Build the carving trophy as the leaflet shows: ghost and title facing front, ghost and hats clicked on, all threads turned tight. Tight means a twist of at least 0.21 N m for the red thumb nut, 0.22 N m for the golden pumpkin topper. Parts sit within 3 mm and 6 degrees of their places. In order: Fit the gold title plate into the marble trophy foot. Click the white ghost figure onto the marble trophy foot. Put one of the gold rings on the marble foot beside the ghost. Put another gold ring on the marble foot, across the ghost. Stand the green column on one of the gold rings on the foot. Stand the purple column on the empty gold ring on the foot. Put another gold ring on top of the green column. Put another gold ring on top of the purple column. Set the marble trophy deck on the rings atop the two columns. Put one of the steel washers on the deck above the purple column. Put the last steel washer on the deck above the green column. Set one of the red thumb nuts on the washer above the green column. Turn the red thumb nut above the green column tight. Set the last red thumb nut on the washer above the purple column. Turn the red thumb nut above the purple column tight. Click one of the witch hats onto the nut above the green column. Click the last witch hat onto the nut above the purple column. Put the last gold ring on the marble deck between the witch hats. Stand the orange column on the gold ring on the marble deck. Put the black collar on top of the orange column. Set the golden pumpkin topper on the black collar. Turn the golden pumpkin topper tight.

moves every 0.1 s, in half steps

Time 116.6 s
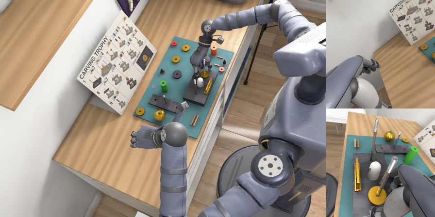C562 R508815457523592468418501443033t515514625i515580625m506544571r490542561l478540555e590748481 L458738341500600500590500457096t515512623i521394624m504394625r487393622l472396602e478722256

R500482502500502498500t500499500i499506500r500499504l501499503
R499456508500504500500r500500502l501499502
R497440536500508500500i500499500r500500502l500500501
R497440566500514500500i500496500l500500501
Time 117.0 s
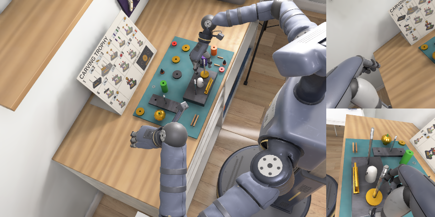C562 R508808460523592468416502446036t515513625i515585625m506544574r490540565l479539559e591744482 L458738341500600500590500457096t515512623i521394624m504394625r487393622l472396602e478722256

R493450592500518500500l500500501
R492466602500520500500e493480508
R490484606498520502500i500499500e484488503
R492500608498520500500
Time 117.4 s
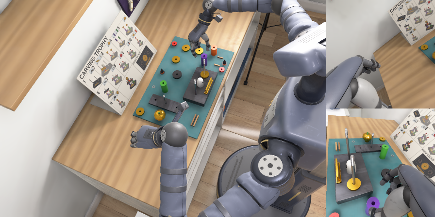C562 R506800481517592464409501458034t515513625i515581625m506544574r490540566l478539559e590740484 L458738341500600500590500457096t515512623i521394624m504394625r487393622l472396602e478722256

R493524598500520500500
R494548582502518500500
R496558554502516500500
R498550526500514500500
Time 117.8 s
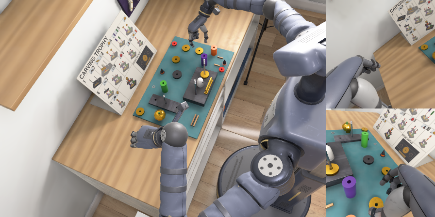C562 R505808498512592462404501471034t515513625i515581625m506544574r490540566l478539559e582744481 L458738341500600500590500457096t515512623i521394624m504394625r487393622l472396602e478722256

R500532506
R500512500502504500500
R500502500
hold
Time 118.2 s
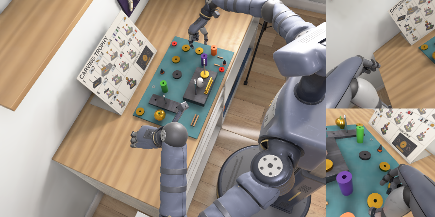C562 R505812499511592462403501475034t515513625i515581625m506544574r490540566l478539559e581746481 L458738341500600500590500457096t515512623i521394624m504394625r487393622l472396602e478722256

hold
R498516498
R498538498500498502500
R498548498
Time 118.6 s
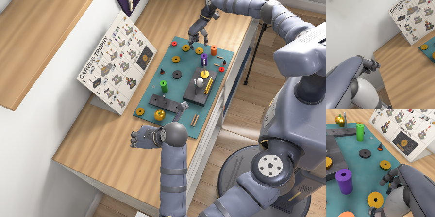C562 R504816499510592462403500475034t515513625i515581625m506544574r490540566l478539559e579748479 L458738341500600500590500457096t515512623i521394624m504394625r487393622l472396602e478722256

R500544500t500501500i500498500
R500530502t500510500i500490500
R500516500t500503500i500497500
R500506500t500500499i500499500
